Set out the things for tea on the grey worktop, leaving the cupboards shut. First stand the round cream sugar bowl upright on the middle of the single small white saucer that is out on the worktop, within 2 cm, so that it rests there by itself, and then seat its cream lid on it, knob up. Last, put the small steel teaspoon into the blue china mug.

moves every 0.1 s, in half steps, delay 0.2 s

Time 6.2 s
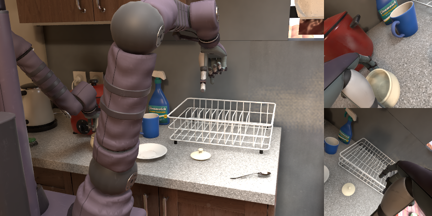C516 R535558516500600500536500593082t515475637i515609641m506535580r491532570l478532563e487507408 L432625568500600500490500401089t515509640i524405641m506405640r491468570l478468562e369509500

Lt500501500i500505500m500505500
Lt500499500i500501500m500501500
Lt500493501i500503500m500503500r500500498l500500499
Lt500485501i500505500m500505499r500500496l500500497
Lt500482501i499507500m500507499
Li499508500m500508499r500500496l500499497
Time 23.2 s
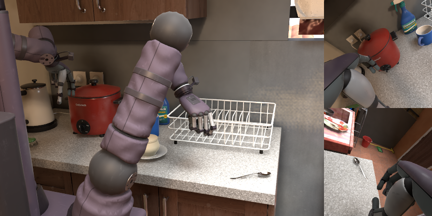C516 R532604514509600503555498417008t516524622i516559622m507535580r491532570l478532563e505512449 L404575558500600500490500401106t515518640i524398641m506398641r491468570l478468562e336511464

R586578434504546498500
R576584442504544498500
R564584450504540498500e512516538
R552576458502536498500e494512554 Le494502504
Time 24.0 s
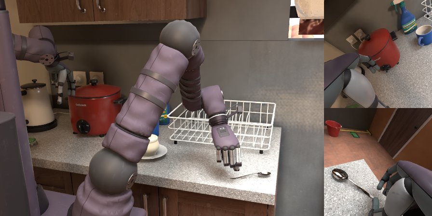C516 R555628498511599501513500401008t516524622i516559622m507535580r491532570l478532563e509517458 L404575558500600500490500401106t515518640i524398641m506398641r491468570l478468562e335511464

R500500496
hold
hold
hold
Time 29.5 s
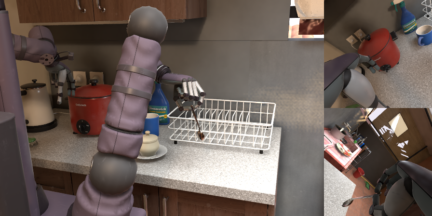C516 R521579514531585458586456473000t517531622i519550624m507536568r491535559l478535553e489508457 L404575558500600500490500401106t515518640i524398641m506398641r491468570l478468562e335511464

R462498554474458500500
R462500556474458500500
R464500556474458502500
R466500556474458502500
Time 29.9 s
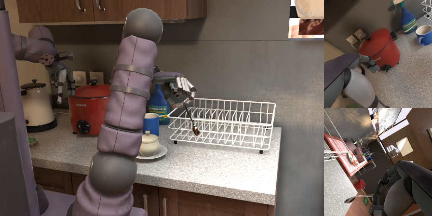C516 R515578523541579454589454501000t518531622i517550624m507538565r491536558l477535553e486510462 L404575558500600500490500401106t515518640i524398641m506398641r491468570l478468562e335511464

R466500556474456502500
R468500556474456502500
R470500556474456502500
R472502556476458502500t500507498i501493497l500501499
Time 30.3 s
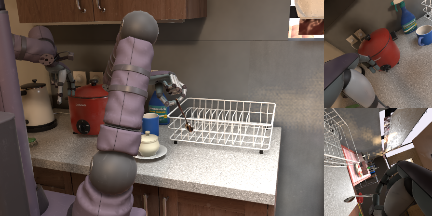C516 R510578533552572454585457530000t518532621i518549623m507538565r491536558l477535553e483511467 L404575558500600500490500401106t515518640i524398641m506398641r491468570l478468562e335511464

R472502554476458502500t501509497i502492496
R474502554476458502500t501511496i502490495
R474500556474458502500t501513494i500488492
R474500570474458502500t502515493i499487491
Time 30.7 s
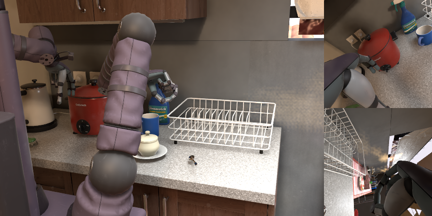C516 R506578543562566458575465556000t517536620i522545621m507538565r491537558l477536552e482512470 L404575558500600500490500401106t515518640i524398641m506398641r491468570l478468562e335511464

R476500566478464502500i502485490
R484500544t503512495i502488493m500501498r499501498l500501499
Rt502507497i501493496m500501497r499501497l500501498
Rt502502498i501497498m500501497r500501497l500501498
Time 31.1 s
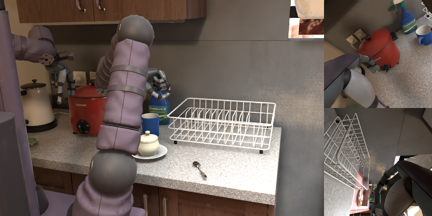C516 R502578554571560463561475576000t516536621i518545622m507538565r491537558l477536552e480514473 L404575558500600500490500401106t515518640i524398641m506398641r491468570l478468562e335511464

Rt502499500i500501500m499500500r500500499l500500499
Rt501499500i500501500m500499503r500499502l500498502
R508498484506504504500t500498500i500503500m500498506r500498504l501497504
R518496466512508512500t500493502i499509501m500499508r500499507l501497507
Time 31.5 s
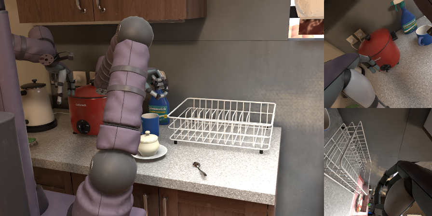C516 R501578556571560464559476577000t517534621i518546622m506539563r491537555l477537550e480514473 L404575558500600500490500401106t515518640i524398641m506398641r491468570l478468562e335511464

R532492444520514520500t499491501i498513501m500499510r500499509l500498507
R540490428526518526500t499491501r500499508l500499507
R546488416530520530500t499495499m500499507r500498506l500499505
R548490412532522532500m500499505r501497504l500499504
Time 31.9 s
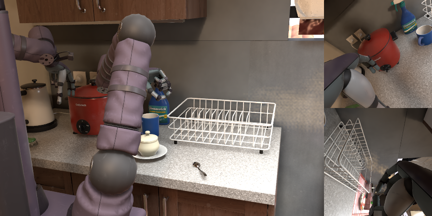C516 R503578552567566465563475574003t516528622i517556623m507537572r491535563l478533557e483512469 L404575558500600500490500401106t515518640i524398641m506398641r491468570l478468562e335511464

R550490410532522532500t500500499l500499502
R550490410532524532500t500501500
R550490410532524530500
R550490410532524530500i500499500
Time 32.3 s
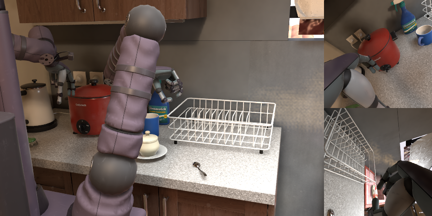C516 R511577537548583472577476560010t516523621i516560623m507535580r492532570l478532563e491506446 L404575558500600500490500401106t515518640i524398641m506398641r491468570l478468562e335511464

R550492410532522530500
R550492410532522532500
R550494408532522532500
R548494408532522532500
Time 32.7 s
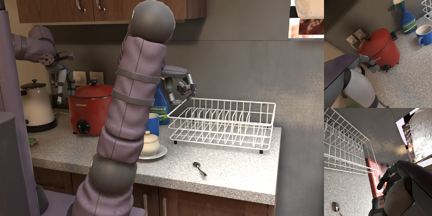C516 R518577525531593482586480546009t516524621i516560623m507535580r492532570l478532563e494506431 L404575558500600500490500401106t515518640i524398641m506398641r491468570l478468562e335511464

R548494410532522532500
R546494410532522530500
R540496422528518526500
R532496436522516520500
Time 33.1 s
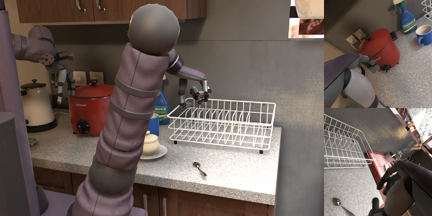C516 R526576509509600500595492530009t516524621i516560623m507535580r492532570l478532563e494510404 L404575558500600500490500401106t515518640i524398641m506398641r491468570l478468562e335511464

R520498460514510514500
R510498480
hold
hold
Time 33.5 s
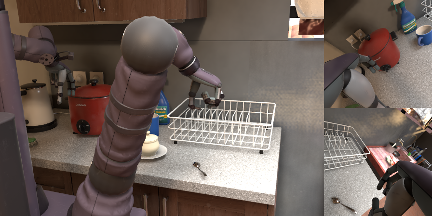C516 R531576500498599511598499522009t516524621i516560623m507535580r492532570l478532563e493513393 L404575558500600500490500401106t515518640i524398641m506398641r491468570l478468562e335511464

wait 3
R500500500
hold
hold
R500502500 L500500500
R500508500e502508500 L500508500e500508500
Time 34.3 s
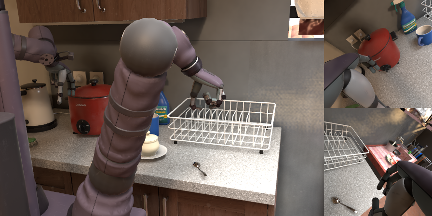C516 R531576499497599512598500521009t516524621i516560623m507535580r492532570l478532563e493514393 L404575558500600500490500401106t515518640i524398641m506398641r491468570l478468562e335511464

R500518500e502520500 L500518500e500520500
R500532500e502536500 L498534498e500534500
R500544500e502546500 L498544498e500546500
R498556500e500552500 L498556498e500552500
